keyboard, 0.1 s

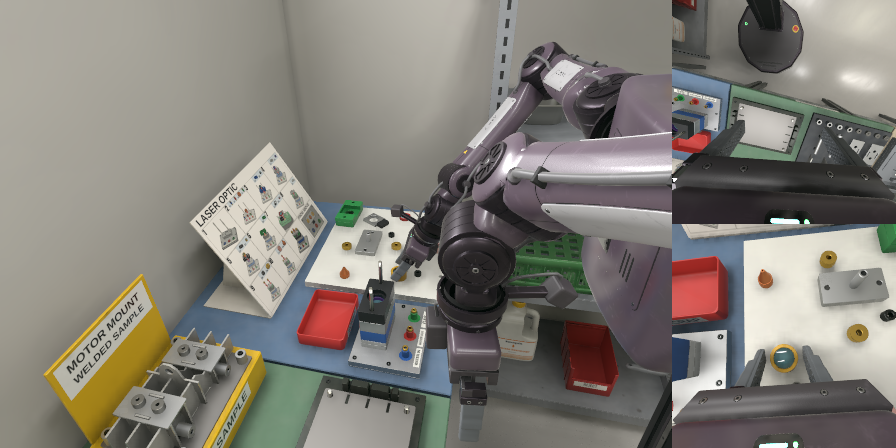R 88 755 901, -48 87 15, 29 0 96, 51. L 108 479 350, 0 100 0, -12 0 -99, 110. Base. Camera 782, -5 56 83, 100 9 0

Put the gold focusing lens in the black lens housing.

R> x39
